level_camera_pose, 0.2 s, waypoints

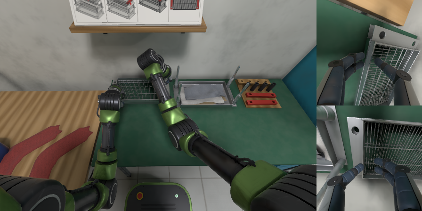R 19 602 571, -3 97 23, -99 1 -17, 23, tips 0 -21 146, 12 20 147, -12 20 147. L -213 638 482, -5 93 37, -14 -37 92, 22, tips 0 20 145, 12 -19 146, -12 -19 146. Base. Head 0 55. Camera 1474, 0 82 57, 100 0 0
R505651393497597523401501483023t500500500i500500500m500500500 L447659371495593537486463592022t500500500i500500500m500500500 B500500500 E500500

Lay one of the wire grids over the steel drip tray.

R507653399500600505401500486023 L447659371495593537487463592023
